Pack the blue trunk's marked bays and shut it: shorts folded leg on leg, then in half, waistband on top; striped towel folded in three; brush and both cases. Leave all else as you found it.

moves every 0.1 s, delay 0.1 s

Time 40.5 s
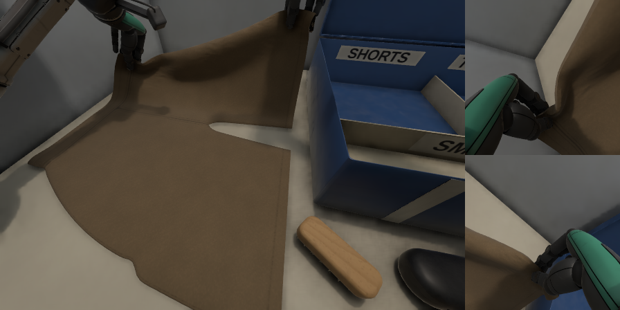C549 R528518352500600500515500599000t517536625i521552626m508550626r488547622l472549609e582487266 L435544369458590510484504401001t515465625i522449626m504448626r487452622l472451609e410536275 E500522

R494485480500501500500e504501499 L500494495500501503500
R496490487e502502500 L500496497
L500497498500500501500
hold
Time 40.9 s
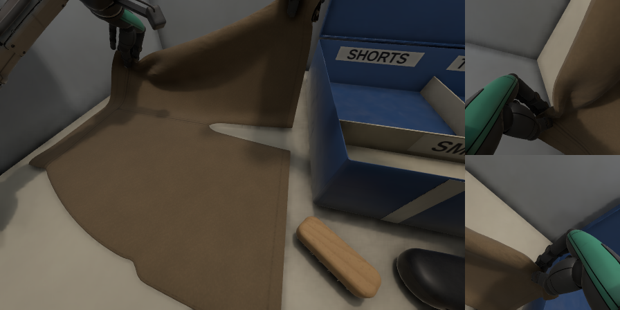C549 R526512345500600501517499599000t517536625i521552626m508550626r488547622l472549609e584487265 L435542368455589511482504402001t515465625i522449626m504448626r487452622l472451609e409536275 E500522

L500499500
R500499499
B495501500
B484503500
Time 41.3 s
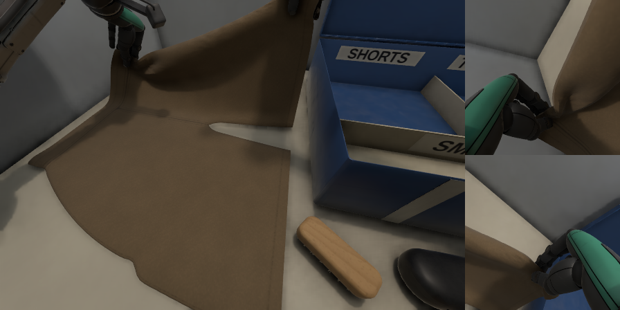C549 R526512345500600500516500599000t517536625i521552626m508550626r488547622l472549609e583487265 L435542368454588511483503402001t515465625i522449626m504448626r487452622l472451609e409535275 E500522

B470506500
B456509500
B446511500
B440512500
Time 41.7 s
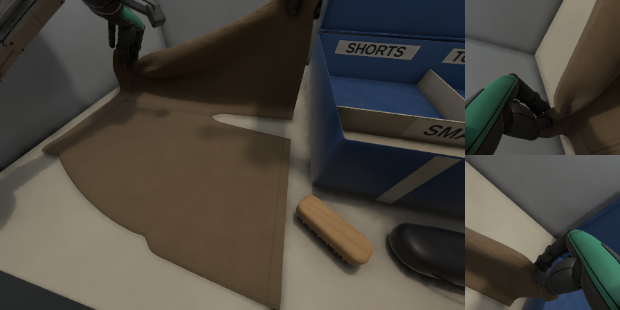C549 R526512344500600500516500599000t517536625i521552626m508550626r488547622l472549609e583487264 L435542367454588511483503402001t515465625i522449626m504448626r487452622l472451609e409535274 E500522

B439512499
B441512499
B448511500
B457509500
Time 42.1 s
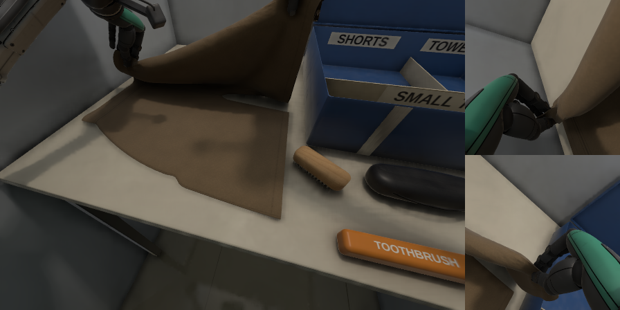C549 R526512345500600500516500599000t517536625i521552626m508550626r488547622l472549609e583487265 L435542368455588511483503402001t515465625i522449626m504448626r487452622l472451609e409536275 E500522

B469506500
B483503500
hold
hold
